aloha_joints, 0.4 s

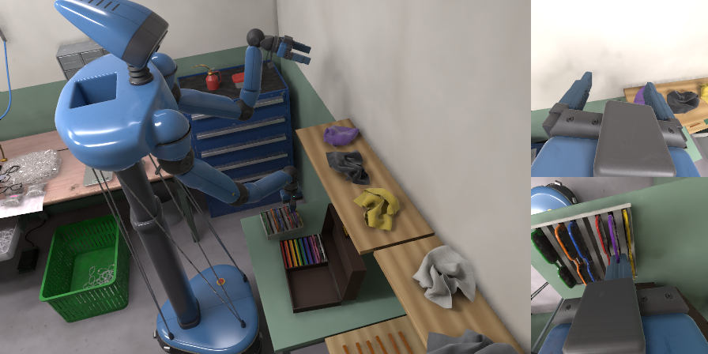R joints -30 26 52 0 -78 -59, 512 33 81, 0 0 -100, 100 -2 0, 4. L joints 13 52 116 31 -102 -7, 676 234 743, 87 -32 -37, -35 -94 0, 94. Torso joints 801. Base. Camera 167 -1257 1463, 13 74 -66, 96 -26 -9
[0.222, 0.915, 2.020, 0.543, -1.777, -0.114, 1.00, -0.523, 0.460, 0.901, 0.000, -1.356, -1.024, 0.04, 0.801, 0.000, 0.000, 0.000]

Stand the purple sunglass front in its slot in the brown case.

[0.220, 0.915, 2.020, 0.541, -1.778, -0.114, 1.00, -0.480, 0.389, 1.128, 0.000, -1.514, -1.067, 0.05, 0.801, 0.000, 0.000, 0.000]
